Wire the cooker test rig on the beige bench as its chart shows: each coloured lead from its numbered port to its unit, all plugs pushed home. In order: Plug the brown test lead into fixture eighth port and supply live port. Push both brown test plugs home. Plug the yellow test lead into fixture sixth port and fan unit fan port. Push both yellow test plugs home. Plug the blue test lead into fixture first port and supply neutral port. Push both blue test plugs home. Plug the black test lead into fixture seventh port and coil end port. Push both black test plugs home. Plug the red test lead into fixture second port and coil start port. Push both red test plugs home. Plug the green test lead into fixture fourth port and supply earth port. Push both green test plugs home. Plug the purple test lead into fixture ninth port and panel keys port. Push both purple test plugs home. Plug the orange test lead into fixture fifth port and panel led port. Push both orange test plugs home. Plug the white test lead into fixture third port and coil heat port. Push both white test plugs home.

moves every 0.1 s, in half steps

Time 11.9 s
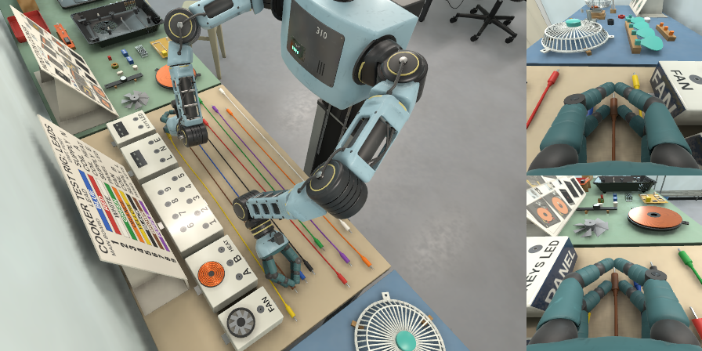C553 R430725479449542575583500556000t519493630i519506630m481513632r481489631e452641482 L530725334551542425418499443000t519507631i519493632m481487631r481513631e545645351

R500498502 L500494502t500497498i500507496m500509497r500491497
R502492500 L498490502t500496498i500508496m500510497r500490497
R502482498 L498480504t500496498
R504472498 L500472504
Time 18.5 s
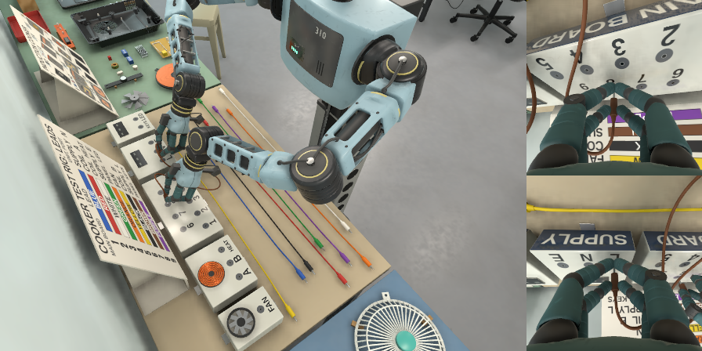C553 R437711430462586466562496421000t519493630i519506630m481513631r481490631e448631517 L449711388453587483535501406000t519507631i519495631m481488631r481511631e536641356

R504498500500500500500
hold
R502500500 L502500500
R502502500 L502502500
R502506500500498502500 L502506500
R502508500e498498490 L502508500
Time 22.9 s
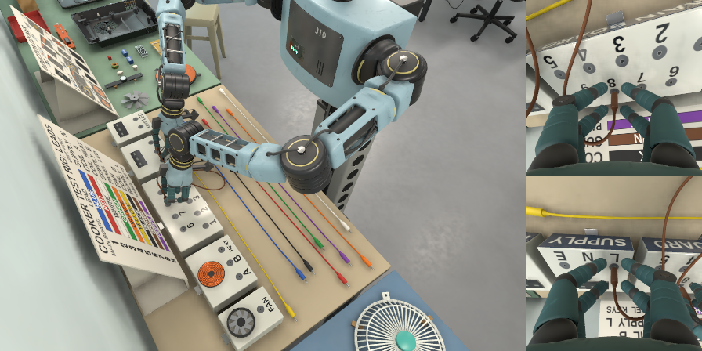C553 R437710429475595480562500421018t519483631i519517631m481517631r481483631e447627510 L448710388471595489535500406017t518517631i519484631m481483631r481517631e531639360

hold
hold
Rt500506500i500496500m500495500r500504500 Lt500494500i500504500m500505500r500494500
hold
Rt500506500i500496500m500495500r500504500 Lt500494500i500505500m500505500r500494500
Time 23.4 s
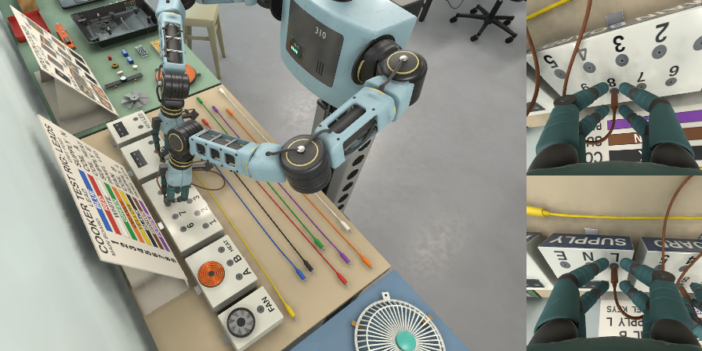C553 R437710429476595480562500421011t519487631i519514631m481514631r481485631e447627510 L448710388471595489535500406010t518513631i519486631m481486631r481513631e531639361

Rt500506500i500496500m500495500r500504500 Lt500494500i500505500m500505500r500494500
Rt500506500i500496500m500495500r500504500 Lt500494500i500504500m500505500r500494500
Rt500506500i500496500m500495500r500504500 Lt500494500i500505500m500505500r500497500
Ri500496500m500495500r500505500 Li500505500m500500499r500500499
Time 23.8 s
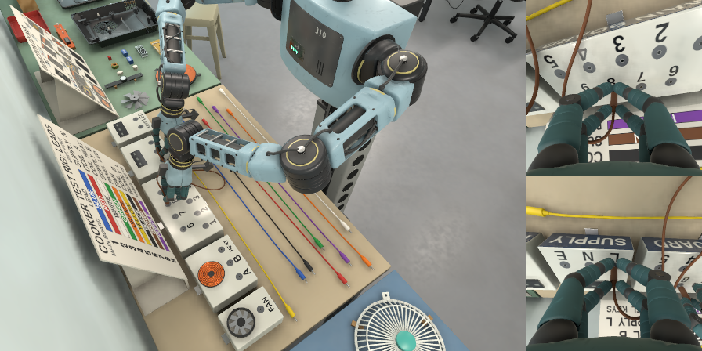C553 R437710429475595480562500421000t519494632i519510631m481509631r481489631e447627510 L448710388471595489535500406000t518506632i519491631m481489632r481510632e531638361

Ri500496500m500500499r500499500 Lt500494500i500505500m500500499
R502500500t500505499i500495500m500500499r500500499 Lt500495499i500506500r500499499
Ri500495500r500500499 L502502500i500507500
R502502498i500494500 L504502498i500508499
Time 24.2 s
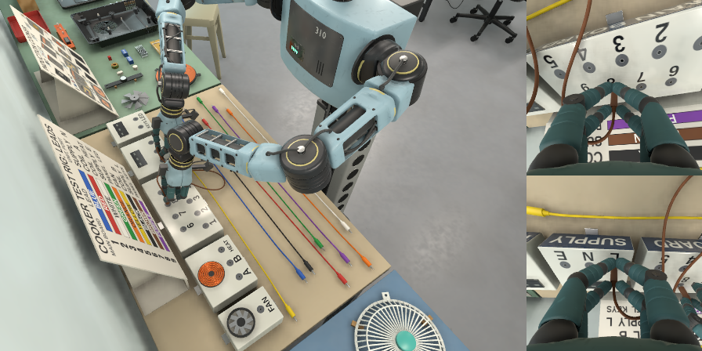C553 R437710429475595480562500421000t519496632i519509632m481510631r481489631e447627510 L448710388471595489535500406000t518504633i519492633m481489631r481510631e531639361

R502502500t500504499i500492499 L504504498t500493497i500509496m500505498r500494498
R502506500t500503499i500495498m500499500 L504506498t500491495i500512493m500509496r500491496
R502508500t500509495i500487493m500490496r500510496 L502510500t500490495r500491496
R500512500t500517491i500476486m500479490r500520490 L502512500t500491496i500512494
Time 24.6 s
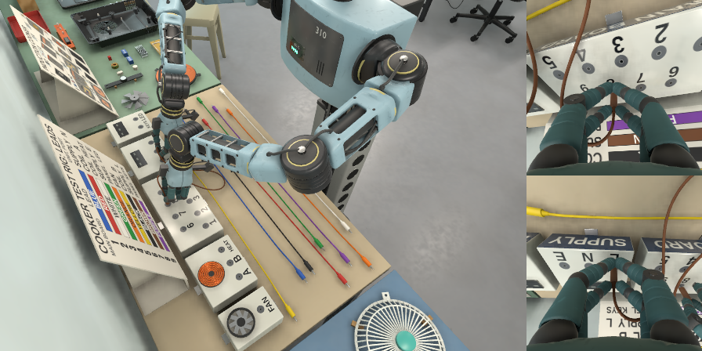C553 R437710429475595480562500421000t519496632i519508633m481509631r481489631e447627510 L448711387471595489535500406000t518503632i519492632m481490630r481509631e531639361

R500514500t500520488i500471481m500474485r500526486 L502516500
R500518500r500525486 L502518500
R500518500t500520488i500470481m500475484r500526485 L500520500
R500520500t500521488i500469480m500474484r500527485 Lm500508498
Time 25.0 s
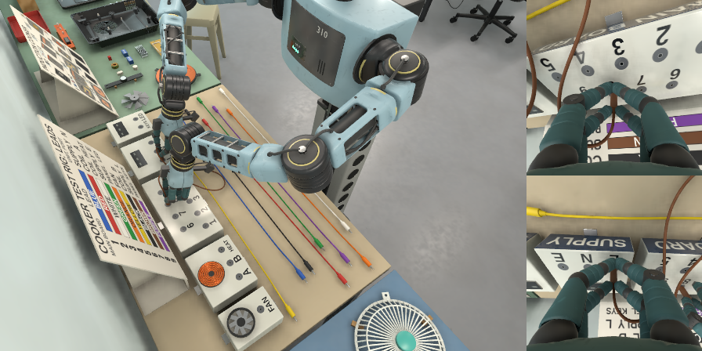C553 R437712429475595480562500421000t519497631i519507632m481507630r481491630e447628509 L448712387470595489535500406000t518503632i519492632m481490630r481509630e531640361

Rt500521487i500468479m500473483r500528484 L500514498
Rt500522487i500467478m500472482r500529483
Rt500522486i500467477m500471481r500529482
Lm500508497
hold
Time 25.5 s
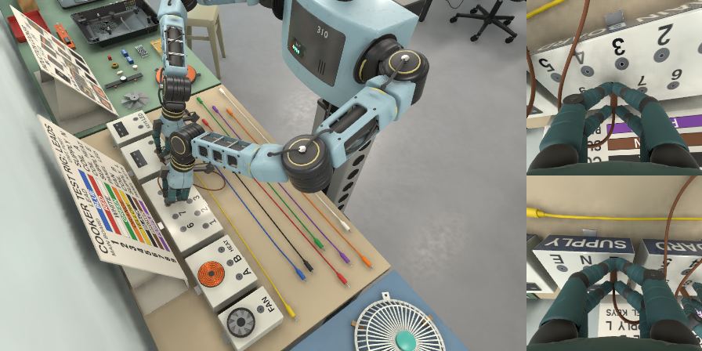C553 R437712429475595480562500421000t519497631i519507632m481507630r481491630e447628509 L448712387470595489535500406000t518503632i519492632m481490630r481509630e531640361

hold
R500506502 L502508500
R500502502t500515491i500475484m500479488r500522488 L500502500t500496497i500508496m500504498r500495498
R500496502t500499497i500493494m500495496r500506496 L500498500t500506499i500498498m500497500r500503500
R500492502t500486500i500509499m500509501r500493501 L502494500t500514499i500491499m500492501r500508501
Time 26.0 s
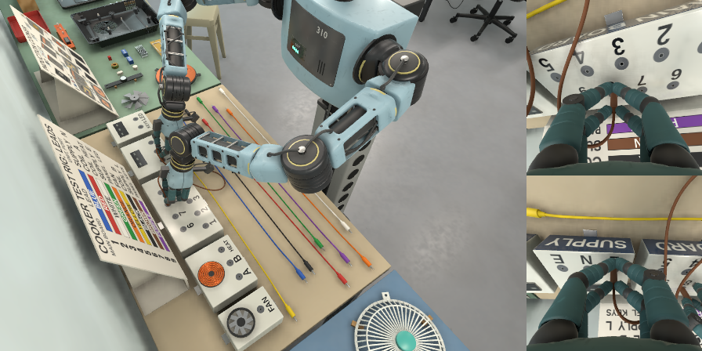C553 R437712429475595480562500421000t519496631i519507631m481508630r481490630e447628509 L448712387470595489535500406000t518505632i519492632m481490630r481510630e531640361

Rt500486500i500511500m500511501r500491501 Lt500513500i500490499m500492501r500509501
Rt500489501i500511501m500511501r500490502 L502494502m500492501r500509501
Rm500507500r500494501 Lt500504500m500496500r500504500
Rm500502500r500498500 Li500498500m500499500
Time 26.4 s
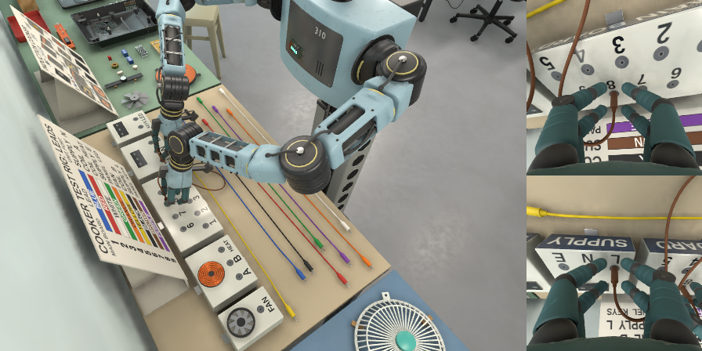C553 R436711429475595480562500421018t519483631i519517631m481519631r481482631e447628510 L448712387471595489535500406019t518518631i519483631m481481631r481519631e531639361

hold
hold
R502492502m500499500 L504492500
R506484504 L508484502
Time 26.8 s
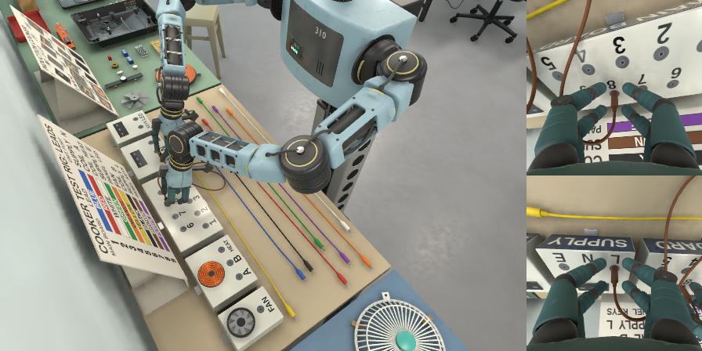C553 R436711429476595481562500421020t519482631i519518631m481519631r481482631e447628510 L448711388471595489535500406020t518518631i519482631m481482631r481519631e531639361

R512470508 L514470504
R516462510 L520460506
R516462510 L520458504
R512468508 L520458500
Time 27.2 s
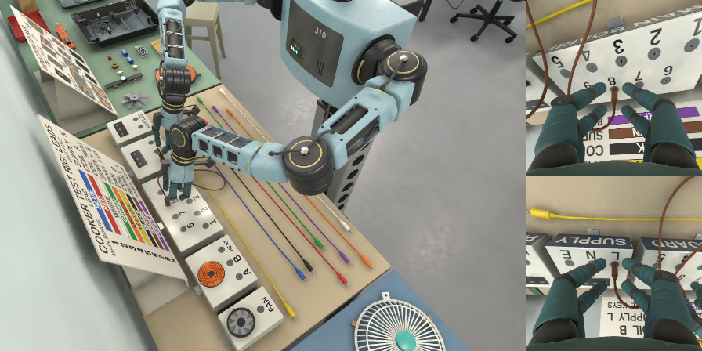C553 R438706430475595480562500421020t519482631i519518631m481518631r481482631e447626512 L450706388471595489535500406020t518518631i519482631m481482631r481519631e532637358

R508470506502500498500 L528454490500500498500
R506466508e500480506 L542446478502498496500e526466464
R506456514504500494500 L566442458504494494500e548466448
R508448522506502492500 L588442435504492492500e570464435
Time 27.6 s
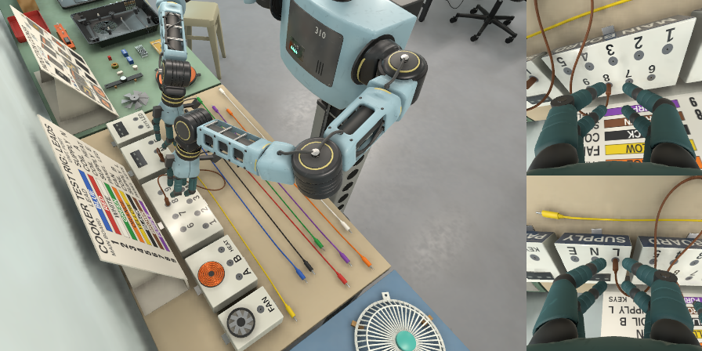C553 R439701432477595481562500421020t519482631i519518631m481518631r481482631e447623514 L456698386472595489536500407020t518518631i519482631m481482631r481519631e536633353

R506444534508502490500 L607450415506490488500
R502446544508502490500 L619460403506490486500
R498456556510502488500 L625472395506490486500
R492466564510504488500 L627480389506488486500
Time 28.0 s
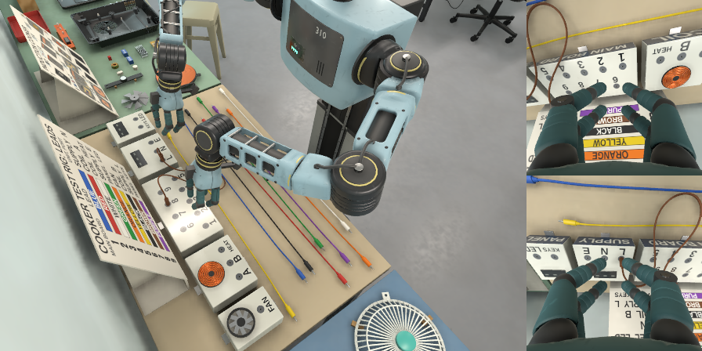C553 R439693438482597485561499421020t519482631i519518631m481518631r481482631e448619520 L473691371478597491541501409020t518518631i519482631m481482631r481519631e553628341

R489480570510504488500 L627488387508488486500
R485492574510504488500 L629496387508488484500
R485508572510502488500 L627502385508488484500
R485520570510502488500 L627508385506488484500e618484491
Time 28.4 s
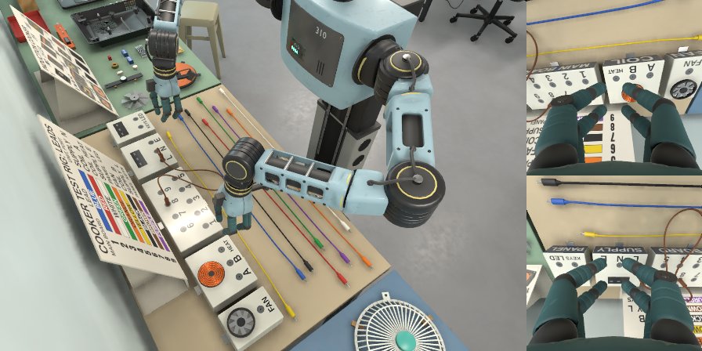C553 R437691449488599490559499420020t519482631i519518631m481518631r481482631e451618529 L493690354485599494547501412020t518518631i519482631m481482631r481519631e574626336

R484532564510502488500 L625516385506488484500e612484499
R484540558510504490500 L625524387506488486500e606488507
R486548550508504490500 L621532387506488486500e594492511
R490556542508504490500 L617540391506490486500e576494513
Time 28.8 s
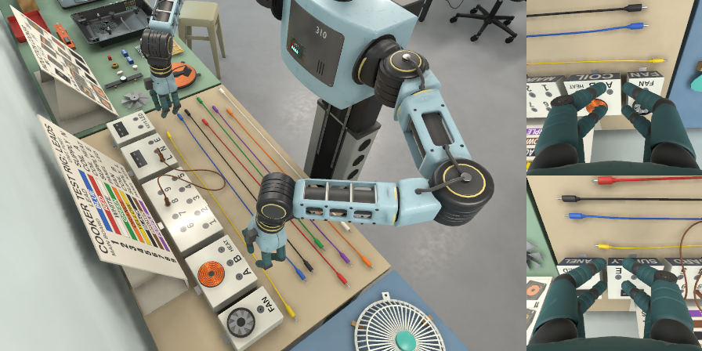C553 R434696459494600495558500419020t519482631i519518631m481518631r481482631e453620533 L513693336493600497552501415020t518518631i519482631m481482631r481519631e592624336

R492558532508502490500 L605550403506490488500
R494554522506502492500 L591554417504492490500
R496548514 L572558435502494492500
R498540510504500496500 L552558454
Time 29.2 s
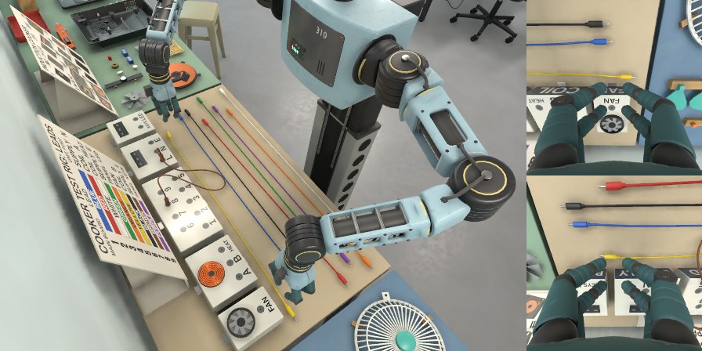C553 R433705463499600499557500418020t519482631i519518631m481518631r481482631e453622533 L528702321499600500556501417020t518518631i519482631m481482631r481519631e600624338

R500530506502500498500 L534550472
R500520504 L518538486
L508524496
R502504502
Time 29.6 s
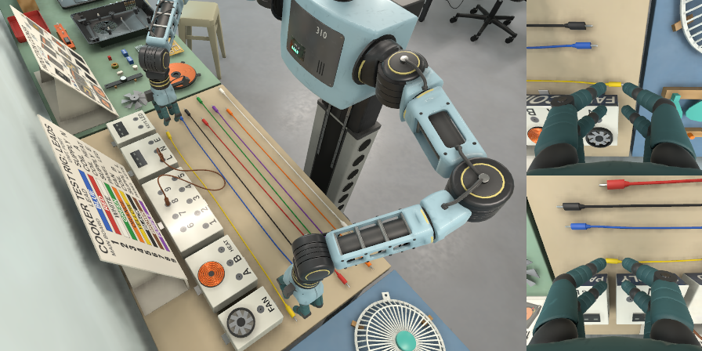C553 R433709464500600500557500418020t519482631i519518631m481518631r481482631e452624531 L532709318500600500557500418020t518518631i519482631m481482631r481519631e600625338

hold
L502500502
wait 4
L500498504
hold
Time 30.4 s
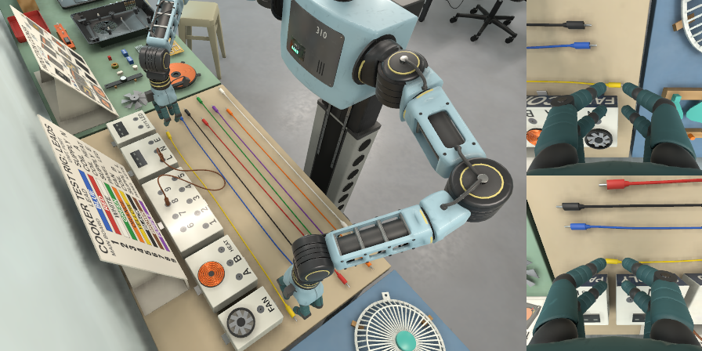C553 R433710464500600500557500418020t519482631i519518631m481518631r481482631e453624531 L532709318500600500557500418020t518518631i519482631m481482631r481519631e600625338

hold
hold
hold
R496524500t500505500i500495500m500496500r500504500 L498526500t500495500i500505500m500505500r500495500
R492550498 L494552500
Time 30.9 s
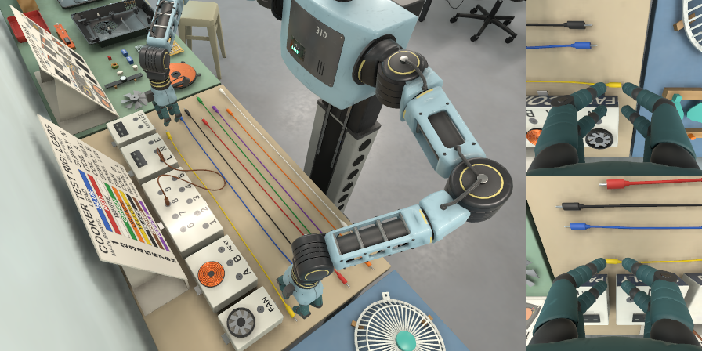C553 R433710464500600500557500418018t519483631i519517631m481518631r481482631e452624531 L532710318500600499557500418018t518517631i519483631m481482631r481518631e600626338

R488572496i500495500m500496500r500504500e488520468 L490572498t500495500r500495500
R486578496t500502499i500497499e488524464 L488576498t500497499i500504499m500504499r500496499
R490572498t500507497i500490496m500490497r500510497e490524466 L490570498t500492497i500511496m500511496r500489496
R496562500t500502499i500497499m500498499r500502499e494524474 L496560500t500499500i500501500m500501500r500499500
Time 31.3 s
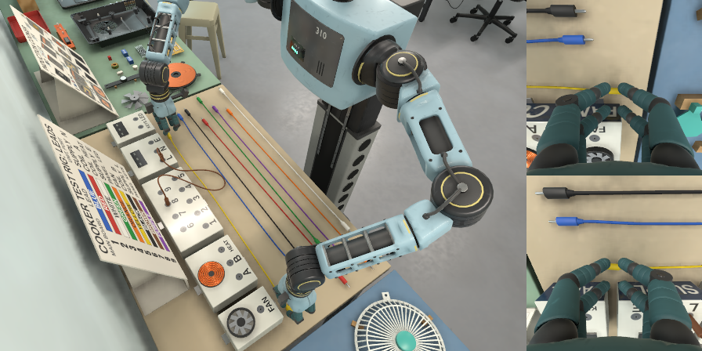C553 R431722463501600500557500418007t519489630i519511630m481513630r481487630e451628526 L530722317500600500557500418005t518511630i519489630m481489630r481511630e594630337

R500544502t500505498i500492497m500493497r500507497e496518480 L500544502t500502501i500498501
R502530504t500496502i500504502m500503502r500497502 L504530504
R508516506500500500500m500503502 L506514506500500500500
R512506510502500498500t500496502 L514506510502500496500
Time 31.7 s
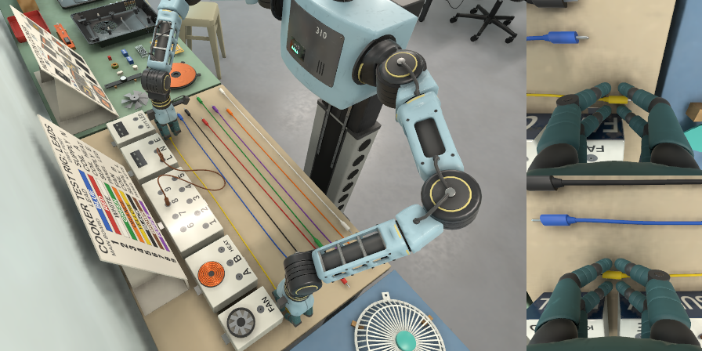C553 R431728463501600500557500418005t519489631i519510630m481511630r481489630e450630523 L530728318500600500557500418008t518513631i519488631m481488631r481512631e592632337

R522500516504500494500i500503501 L526500518504500494500
R530498520506500490500 L536498526506500490500
R536496524508500488500 L542496530508500488500
R536496526508500488500 L544496532510500488500
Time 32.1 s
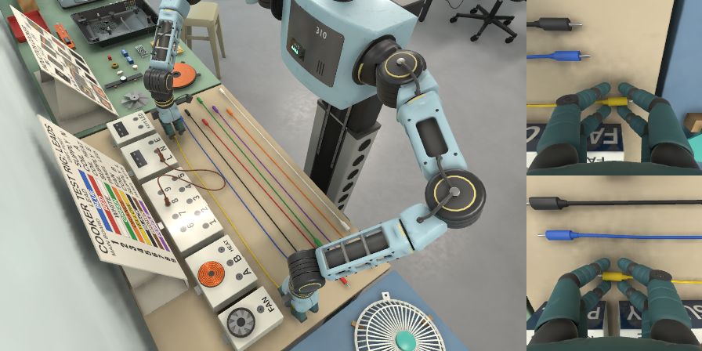C553 R435728465505600503557500418009t519487631i519512631m481512631r481488631e451630525 L534728321504600502557499418009t518513631i519487631m481488631r481512631e594631338

R532498524508500490500 L538498526508500490500
R524494518 L528494520506500492500
R512476508500500500500 L514474510500500500500
R502456500494500508500 L504456504496500506500
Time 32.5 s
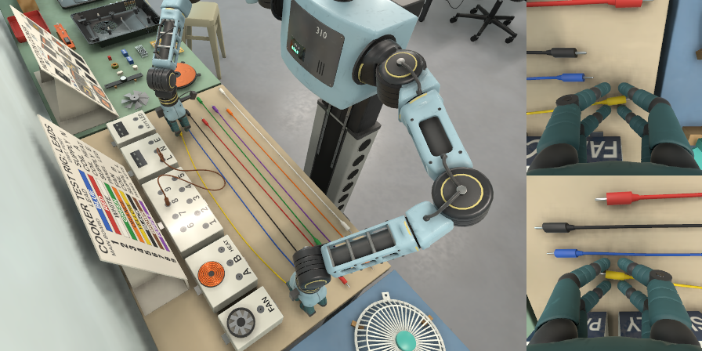C553 R439727468509599506557500418009t519487631i519512631m481512631r481488631e451630527 L539727324509599506557500418009t518513631i519487631m481488631r481512631e597630338

R498458498 L498458500494500508500
hold
hold
hold
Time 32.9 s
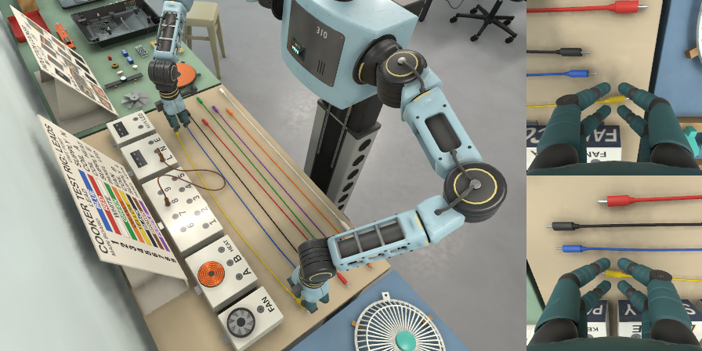C553 R439722468505600503557500418009t519487631i519512631m481512631r481488631e452628530 L539722324505600503557500418009t518513631i519487631m481488631r481512631e600628339

hold
hold
R502498502t500495500i500506500m500506500r500494500 L502496502t500505500i500494500m500494500r500506500
R502496504
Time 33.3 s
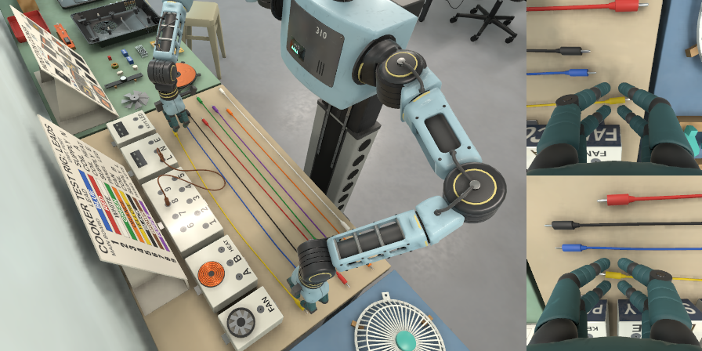C553 R438722468505600503557500418011t519486631i519513631m481513631r481487631e452628530 L539722324505600503557500418011t518514631i519486631m481487631r481513631e600628339

R502492504504496500500 L502492502498504496500
R502488504510488498500t500498500 L504488502498512492500t500502500i500498500
R504484502518476498500 L504484502496524482500
R504480502528464496500e480490452 L504480502494534472500
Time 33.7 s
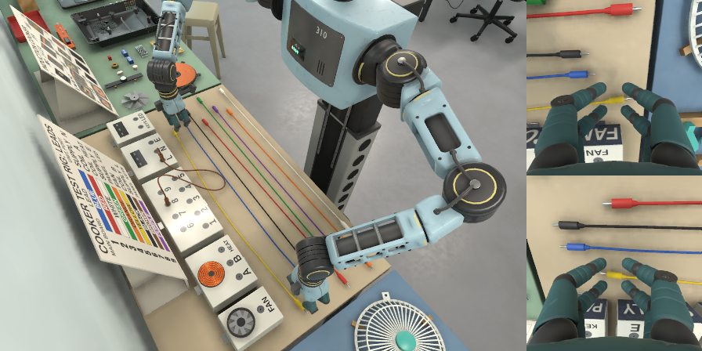C553 R439720468505600508561503421020t519482631i519518631m481518631r481482631e452627529 L539720324509600502552497415020t518518631i519482631m481482631r481518631e600628339

R504476502538454496500e476488434 L502476504492546462500e446502486
R502472500544446494500 L500472504490554456500
R502470498550440494500 L498470504490558452500
R502470496550438494500 L496468504488560450500
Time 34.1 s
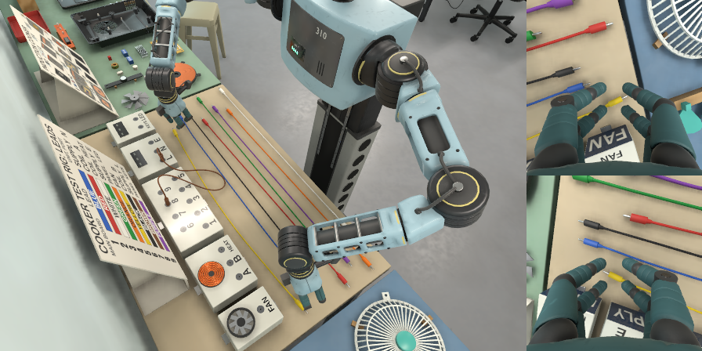C553 R439716469503595530581516443020t519482631i519518631m481518631r481482631e448626518 L540716324530595492525484405020t518518631i519482631m481482631r481518631e591629337

R504470490552438494500 L492470506488562450500
R506472486552438494500 L488472508488562450500
R506478480552438494500 L482478510488562448500
R506484476552436494500 L478484512488562448500
